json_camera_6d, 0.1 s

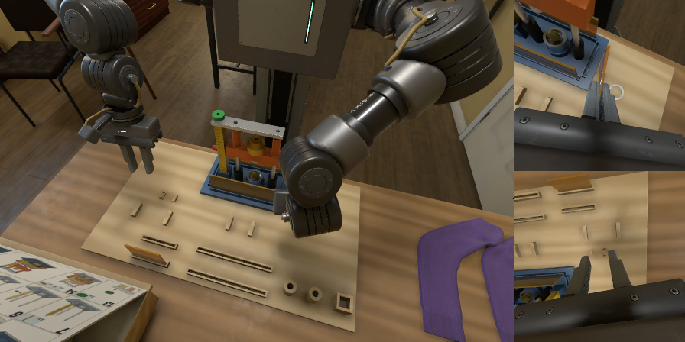R -262 -10 594, -5 77 63, -99 -12 8, 28. L 90 65 619, 2 0 100, 100 8 -2, 3. Base. Camera 1442, 2 -61 -80
{"right": {"position": [-0.262, -0.010, 0.594], "rotation": [-0.141, 0.624, -0.768, -0.989, -0.125, 0.080], "gripper": 0.028}, "left": {"position": [0.090, 0.065, 0.619], "rotation": [0.076, -0.997, 0.000, 0.997, 0.076, -0.016], "gripper": 0.003}, "base": [0.000, 0.000, 0.000]}

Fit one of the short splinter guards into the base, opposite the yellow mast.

{"right": {"position": [-0.288, 0.019, 0.575], "rotation": [-0.556, 0.596, -0.580, -0.828, -0.457, 0.324], "gripper": 0.028}, "left": {"position": [0.071, 0.030, 0.650], "rotation": [0.202, -0.979, -0.017, 0.972, 0.203, -0.118], "gripper": 0.000}, "base": [0.000, 0.000, 0.000]}
